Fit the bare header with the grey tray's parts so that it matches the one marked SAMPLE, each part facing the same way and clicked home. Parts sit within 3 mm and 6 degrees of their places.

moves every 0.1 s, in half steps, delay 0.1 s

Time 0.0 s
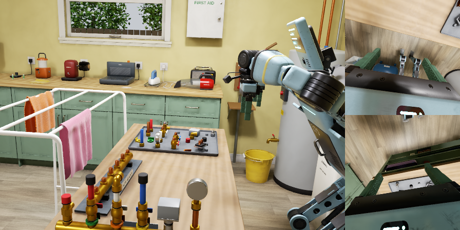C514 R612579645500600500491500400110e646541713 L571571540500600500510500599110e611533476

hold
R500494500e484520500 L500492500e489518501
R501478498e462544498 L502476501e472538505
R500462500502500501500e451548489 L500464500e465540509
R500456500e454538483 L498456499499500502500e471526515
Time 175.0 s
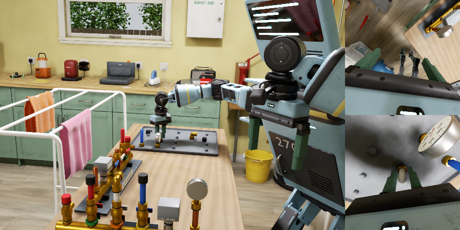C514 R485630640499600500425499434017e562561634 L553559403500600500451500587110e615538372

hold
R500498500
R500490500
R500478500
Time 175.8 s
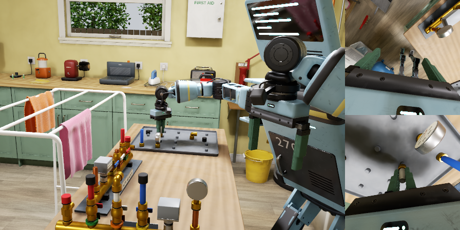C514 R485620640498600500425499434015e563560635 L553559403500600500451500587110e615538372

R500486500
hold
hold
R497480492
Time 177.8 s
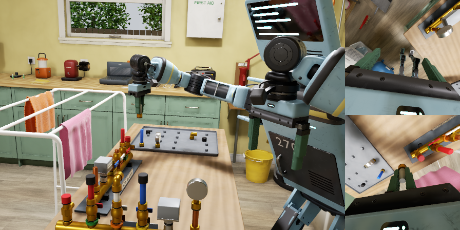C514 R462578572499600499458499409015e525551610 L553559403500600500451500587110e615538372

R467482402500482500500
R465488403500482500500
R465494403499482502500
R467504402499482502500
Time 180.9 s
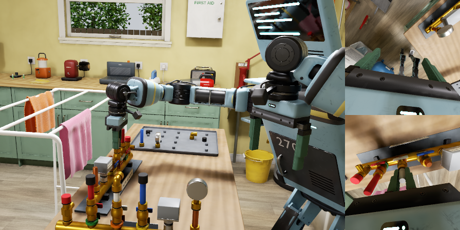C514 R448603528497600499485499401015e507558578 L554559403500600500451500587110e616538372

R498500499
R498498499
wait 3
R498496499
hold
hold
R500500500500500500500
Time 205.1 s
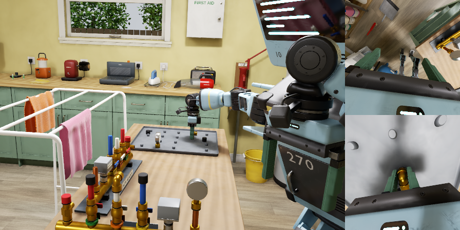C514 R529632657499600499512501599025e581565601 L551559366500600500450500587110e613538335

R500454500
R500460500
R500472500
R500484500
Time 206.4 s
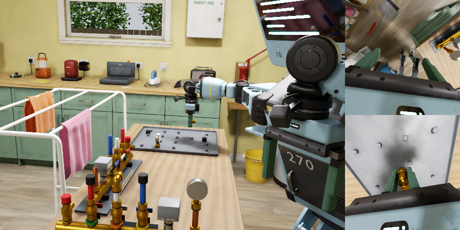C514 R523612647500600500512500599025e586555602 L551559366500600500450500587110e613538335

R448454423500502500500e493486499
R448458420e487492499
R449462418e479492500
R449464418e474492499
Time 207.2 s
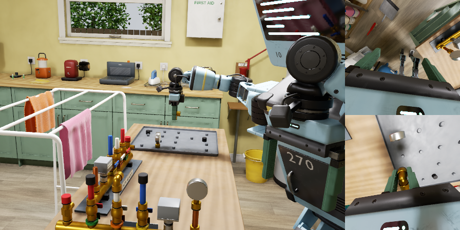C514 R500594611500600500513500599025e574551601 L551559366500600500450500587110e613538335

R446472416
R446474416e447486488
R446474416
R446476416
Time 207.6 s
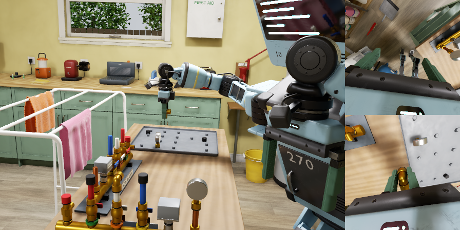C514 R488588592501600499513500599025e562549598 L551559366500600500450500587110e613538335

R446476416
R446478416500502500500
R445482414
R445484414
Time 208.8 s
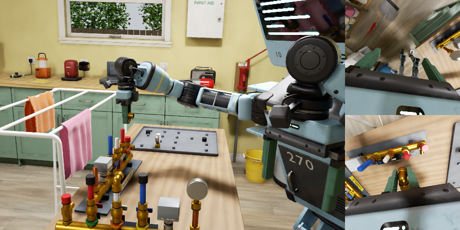C514 R453582535501600499515500599025e515558565 L551559366500600500450500587110e613538335

R475540462499500502500
R489536482
R498522496
hold
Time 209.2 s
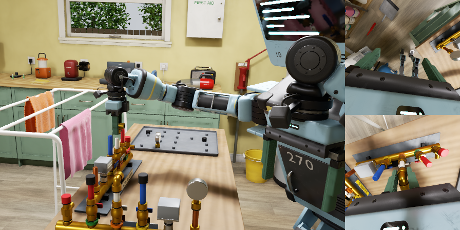C514 R448590528501600499515501599025e513560562 L551559366500600500450500587110e613538335

hold
hold
R497506500500502500500
R496510502
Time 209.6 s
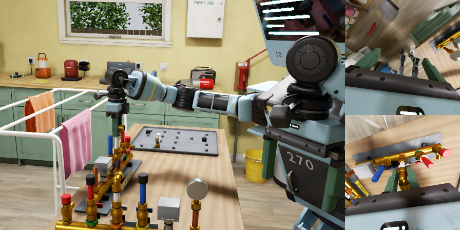C514 R448591528500600499516501599025e513560562 L551559366500600500450500587110e613538335

R499514502
R500516500
R500516500
R500518500
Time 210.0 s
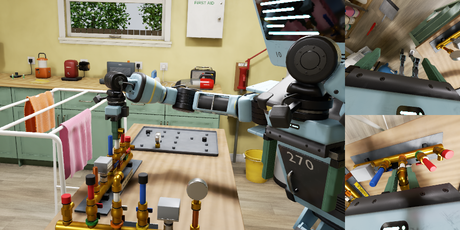C514 R447594528500600499516501599025e513561562 L551559366500600500450500587110e613538335

R500520500
R500520500
R500522500
R500526500
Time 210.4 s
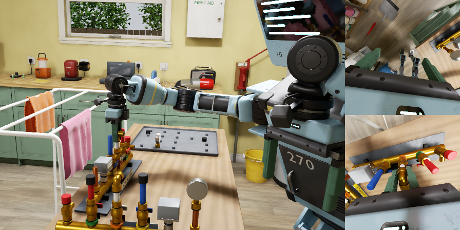C514 R448596528500600499516501599025e514562563 L551559366500600500450499587110e613538335

hold
R499524502500500497500
R499514502
R499504502
R499500502
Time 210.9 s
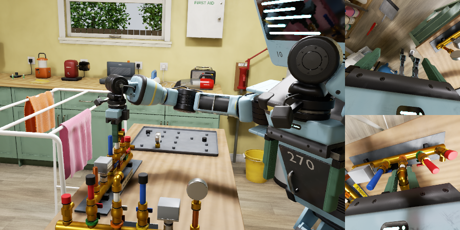C514 R448596528500600499516501599025e514562563 L551559366500600500450500587110e613538335

R500496500
hold
hold
R500496500500500500511
hold
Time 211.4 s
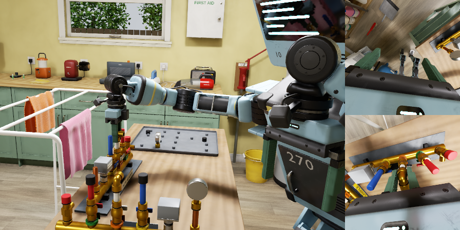C514 R448596528501600499516501599025e513562563 L551559366500600500450500587110e613538335

hold
hold
R500490500
R500470500
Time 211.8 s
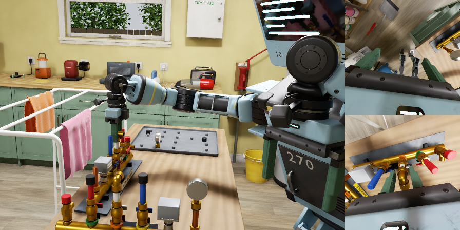C514 R448595528501600499516501599036e513562562 L551559366500600500450500587110e613538335

R502452501
R503442503
R514446518e505470510
R531462538e524478537
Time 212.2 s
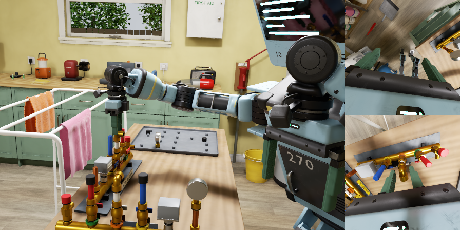C514 R448584529501600498516501599036e513557562 L551559366500600500450500587110e613538335

R546478559500502500504e540494557
R557492571e551496569
R562500575e563498571
R563506577
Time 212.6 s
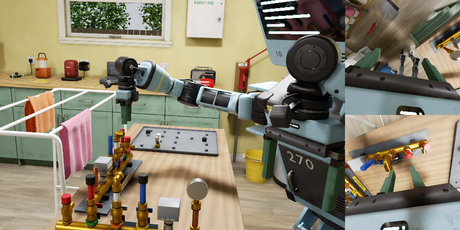C514 R459580542500600499517501599040e524556577 L551559366500600500450500587110e613538335

R563510577
R563514577
R562516575
R563518577501498498500
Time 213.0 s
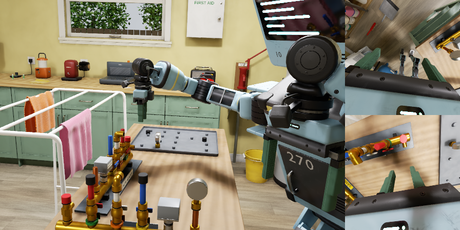C514 R473583559500600499517501599040e542555590 L551559366500600500450500587110e613538335

R563518577e583492541
R562520575e582496534
R562522575e584486529
R562522575e584478523
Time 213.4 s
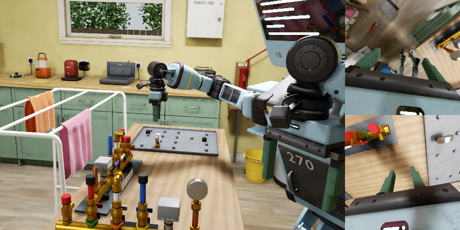C514 R486587576500600499516501599040e560552598 L551559366500600500450500587110e613538335

R562522575
R562524575
R562528575
R561528573e570506505
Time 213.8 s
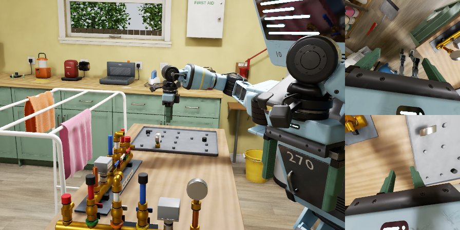C514 R500593593500600500516500599040e578549601 L551559366500600500450500587110e613538335

R561528573
R560528574
R560530574500500500500e556504496
R560532574e548514497
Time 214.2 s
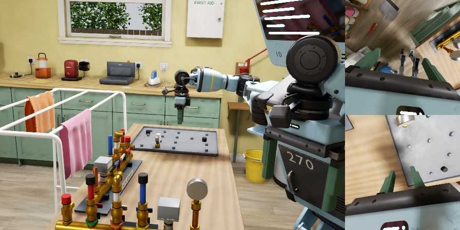C514 R514599609500600500516500599040e592550601 L551559366500600500450500587110e613538335

R558534573
R558534573
R560536571e538514493
R558538570e528518495
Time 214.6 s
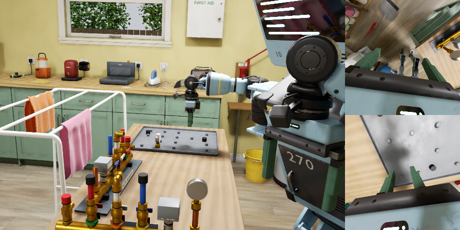C514 R527607626500600499516501599040e601553600 L551559366500600500450500587110e613538335

R558542570e522518496
R557546569e515520498
R551548563e510522498
R543548554
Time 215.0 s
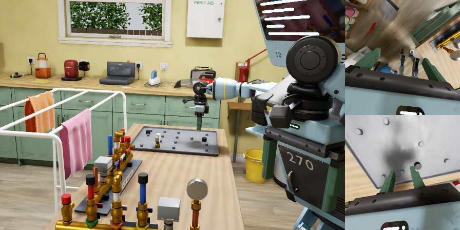C514 R539617641500600499516501599040e604558599 L551559366500600500450500587110e613538335

R534546540
R520540526
R509528511
R503512503
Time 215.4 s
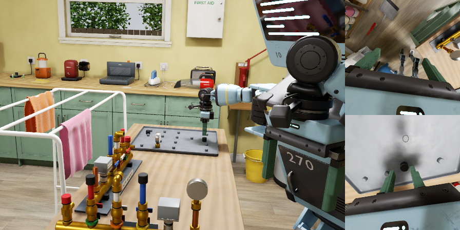C514 R546626649500600499516501599040e604561599 L551559366500600500450500587110e613538335

R502502501500498500500
hold
hold
R500514500
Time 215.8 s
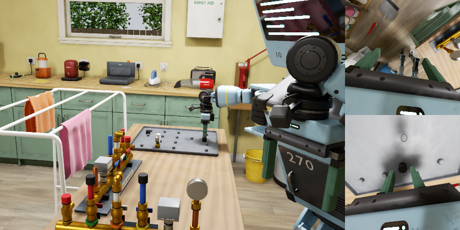C514 R546627649500600499515501599040e604561599 L551559366500600500450500587110e613538335

R500528500
R500532500
R500526500e498518499
R500516500
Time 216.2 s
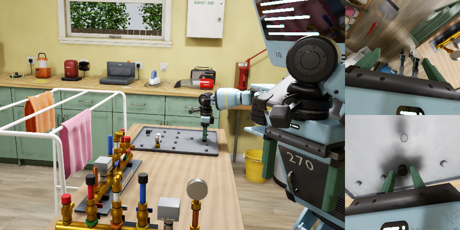C514 R546632649500600499515501599040e603565599 L551559366500600500450500587110e613538335

R500508500
hold
hold
R500500500500500500473
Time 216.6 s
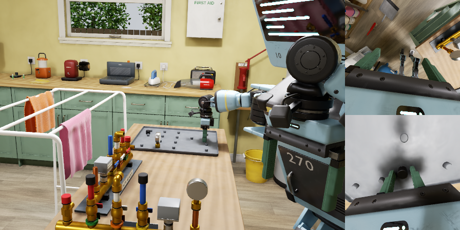C514 R546634649500600499515501599040e603565599 L551559366500600500450500587110e613538335

hold
hold
hold
R500498500
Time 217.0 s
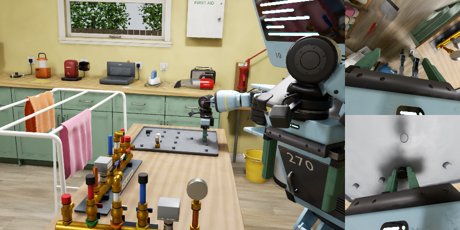C514 R546634649500600499515501599024e603565599 L551559366500600500450500587110e613539335

R500490500
R500478500
R500464500
R500454500
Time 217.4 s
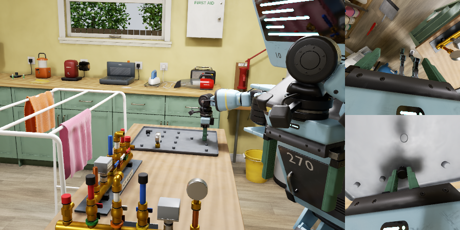C514 R546631649500600499515501599024e604563599 L551559366500600500450500587110e613539335

R500460500
R500472500
R500486500
hold
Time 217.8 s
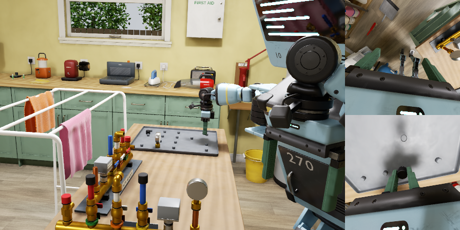C514 R546623649500600499515501599024e604559599 L551559366500600500450500587110e613539335

hold
R495482493e503498500
R486464485e503490500
R470454468e501480498
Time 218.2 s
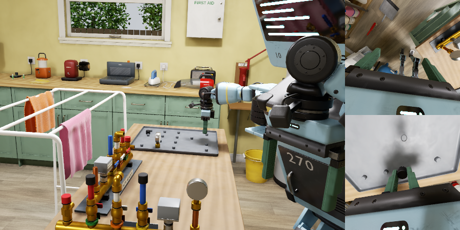C514 R545620648500600499515501599024e604558599 L551559366500600500450500587110e613538335

R454450452e494478500
R445452441e489476501
R439456436e482480503
R438460432e475484504
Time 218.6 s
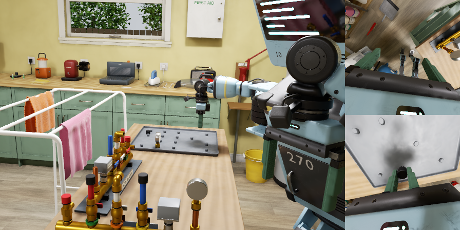C514 R535609637500600500515500599024e602553600 L551559366500600500450500587110e613538335

R438464432e469486505
R436468430500500500500e463488505
R435468429e458490506
R433470431e451490505
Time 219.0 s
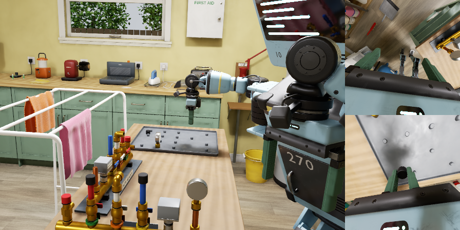C514 R521601622500600500515500599024e594550601 L551559366500600500450500587110e613538335

R433472431e446492503
R435474429e442498502
R435474429
R435476429
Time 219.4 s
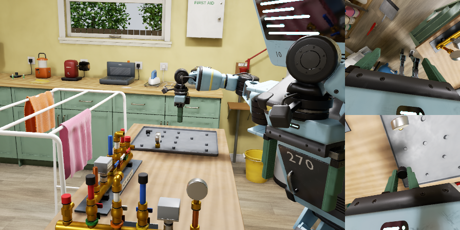C514 R506595606500600500515500599024e581549601 L551559366500600500450500587110e613538335

R433478428
R433478428e426508491
R433478428e424512486
R432480429e421510481
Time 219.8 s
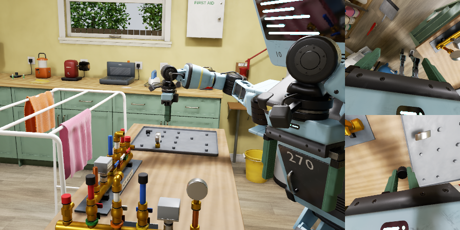C514 R492590590500600499515501599024e565550599 L551559366500600500450500587110e613538335

R433482428e418512475
R433482428e414518470
R433484428
R432486426
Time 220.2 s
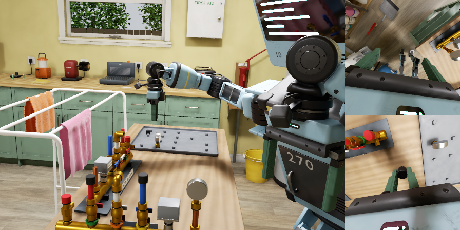C514 R477586574500600499515501599024e546553592 L551559366500600500450500587110e613538335

R432488426
R432490426
R433494428
R439498433
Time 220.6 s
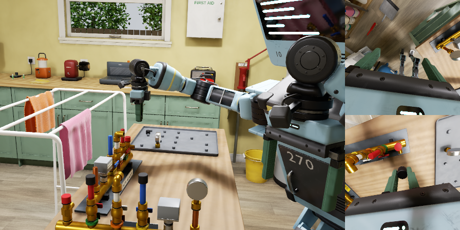C514 R462583557501600499515501599024e527557579 L551559366500600500450500587110e613538335

R445504441
R460512457
R476518473
R489512488
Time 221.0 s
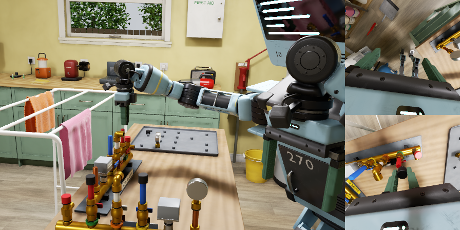C514 R451585546501600499515501599024e518559570 L551559366500600500450500587110e613538335

R497504497
hold
hold
R499504502
R500510503500502503500
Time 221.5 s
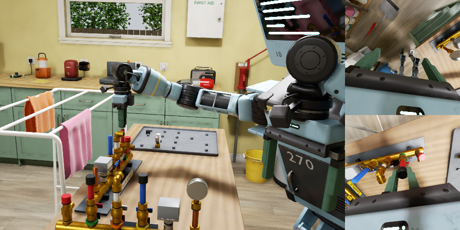C514 R450586545500600499515501599024e518559569 L551559366500600500450500587110e613538335

R502514501
R502514501
R500518500
R498520499
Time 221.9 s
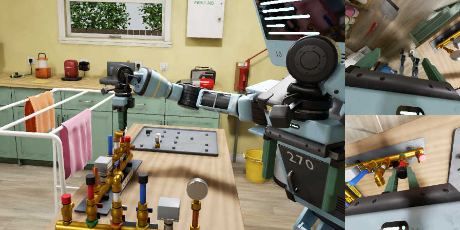C514 R450589545499600499516501599024e519560571 L551559366500600500450500587110e613538335

R500522500
R500520500
R500522500
R499526502
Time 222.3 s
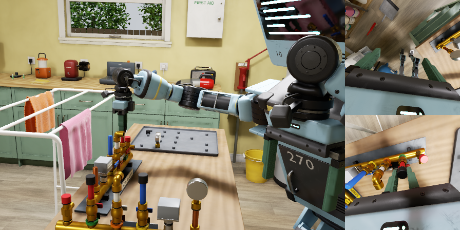C514 R451592545499600499516501599024e520561572 L551559366500600500450499587110e613538335

hold
hold
R496516502
R496506502
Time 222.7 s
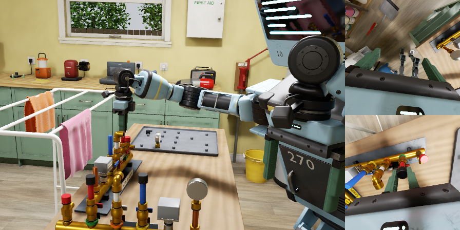C514 R451592545499600499516501599024e520561572 L551559366500600500450499587110e613538335

R497502500
R499498502
hold
hold
R500498500502500501512
